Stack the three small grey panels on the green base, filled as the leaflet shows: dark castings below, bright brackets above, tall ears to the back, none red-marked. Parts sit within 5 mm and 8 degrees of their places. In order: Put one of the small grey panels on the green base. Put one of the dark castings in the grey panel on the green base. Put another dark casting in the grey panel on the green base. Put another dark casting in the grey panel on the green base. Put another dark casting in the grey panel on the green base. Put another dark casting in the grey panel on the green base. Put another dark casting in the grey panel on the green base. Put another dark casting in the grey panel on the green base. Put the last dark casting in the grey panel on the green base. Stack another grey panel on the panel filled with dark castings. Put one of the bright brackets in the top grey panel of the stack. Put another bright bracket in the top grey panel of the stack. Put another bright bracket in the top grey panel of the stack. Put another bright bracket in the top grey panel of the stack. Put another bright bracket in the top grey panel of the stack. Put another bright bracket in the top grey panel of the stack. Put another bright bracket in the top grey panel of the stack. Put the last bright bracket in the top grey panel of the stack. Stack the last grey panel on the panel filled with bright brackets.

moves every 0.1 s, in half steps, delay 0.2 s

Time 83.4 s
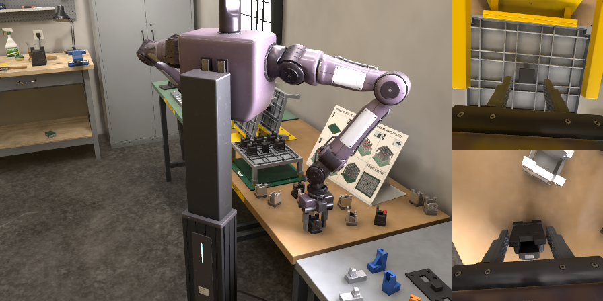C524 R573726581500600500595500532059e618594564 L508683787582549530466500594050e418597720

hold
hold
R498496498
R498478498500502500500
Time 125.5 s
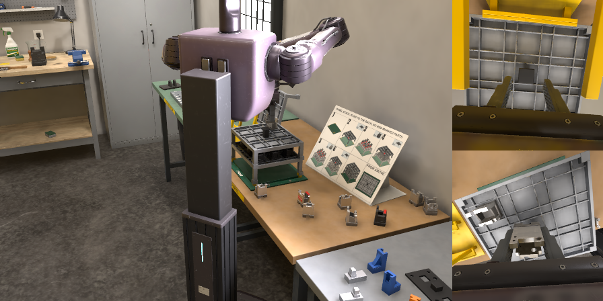C524 R541669709501600499517499402041e588571664 L538683798582549529466500594050e442604727

R476540528502484500500
R491532511502492502500
R502516498
R502502496502500500500
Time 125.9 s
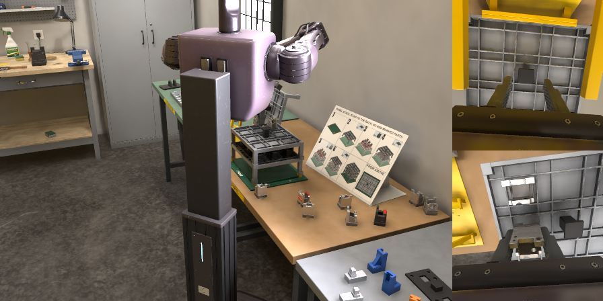C524 R533677719501600499533499405041e578576669 L538683798582549529466500594050e442603727

hold
hold
R500498496
hold
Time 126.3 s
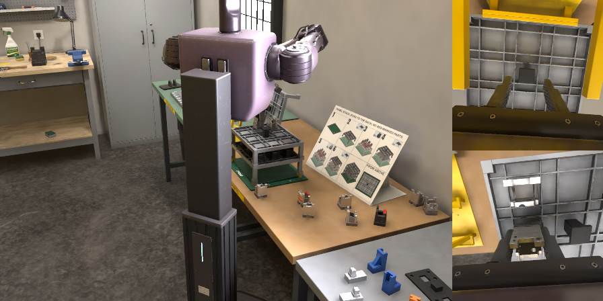C524 R534680720500600500534500406041e578577670 L538683798582549529466500594050e442604727

R502498494
R505498492
hold
hold
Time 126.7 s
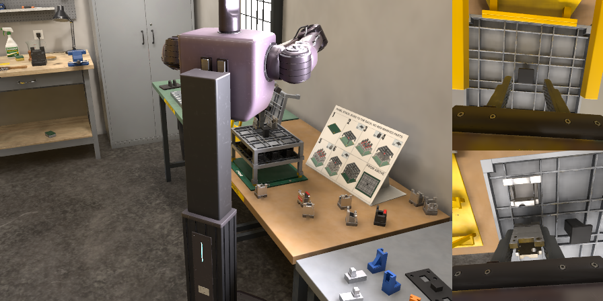C524 R534680720500600500534500406041e578577669 L538683798582549529466500594050e442604727

hold
R500508498
R500520498
R502522498
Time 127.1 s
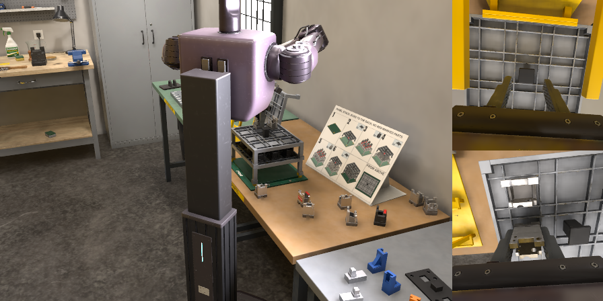C524 R534680719500600500534500406041e578577669 L538683798582549529466500594050e442604727

R502516498500500500515
hold
R500500494
hold
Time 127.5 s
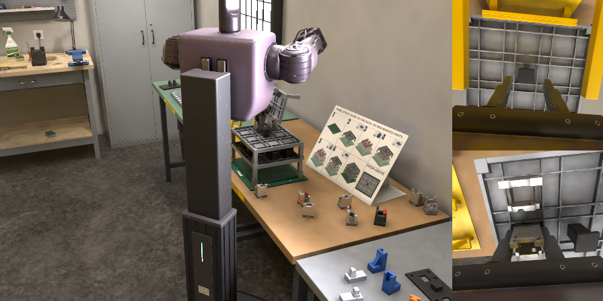C524 R534685720501600500534500406041e577580670 L538683798582549529466500594050e442604727

hold
hold
R502494498
R500478498
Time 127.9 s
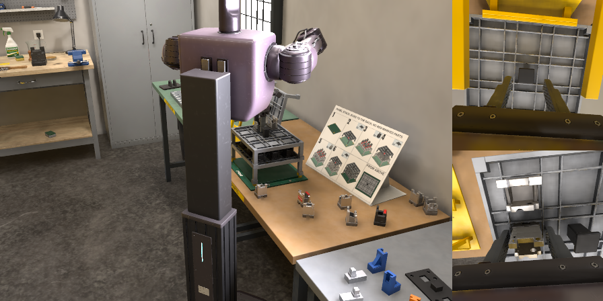C524 R534685719500600500534500406056e577580670 L538683798582549529466500594050e442604727

R500456496
R502430494500508500500
R505412492500516500500
R518416473500526500500
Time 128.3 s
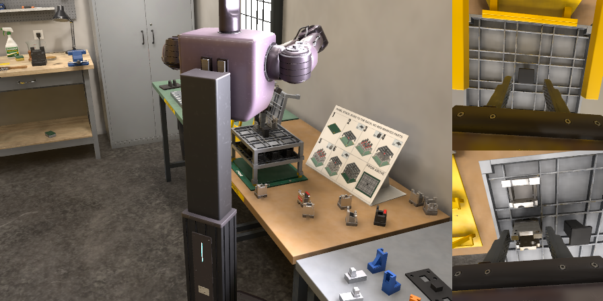C524 R534676720500600500532500405056e579575669 L538683798582549529466500594050e442604727

R535432450500532500500e548454467
R553462429500536500500e561458456
R562488416500536500500e568478450
R564508412498536500500
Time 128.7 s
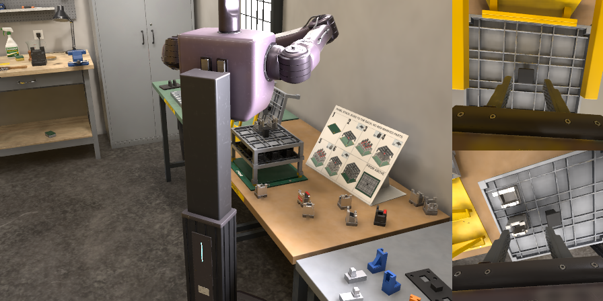C524 R541662710500600501509501400056e590566661 L538683798582549529466500594050e442604727

R562518414498536500500
R560526416498536500500
R558532418500536500500
R558538418500536500500
